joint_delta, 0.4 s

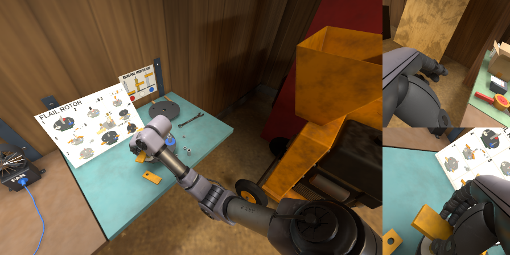R joints 32 11 96 18 -90 -17, 616 -322 139, 5 -9 -99, 95 31 2, 30, tips 16 26 124, 23 71 125, 5 71 124, -13 67 122, -32 67 109. L joints 46 6 103 -55 -106 98, 538 459 402, 71 41 -57, 50 -87 0, 96, tips 15 12 123, 26 -105 124, 5 -106 125, -16 -106 122, -40 -102 103. Torso joints 459. Base. Head -58 45. Camera 203 -69 735, 37 -60 -71, -85 -53 0

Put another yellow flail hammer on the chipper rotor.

R494499494499512498486t503527491i499483496m500490497r499500500l500500500 Lt500500500i500500500m500500500 B500500500
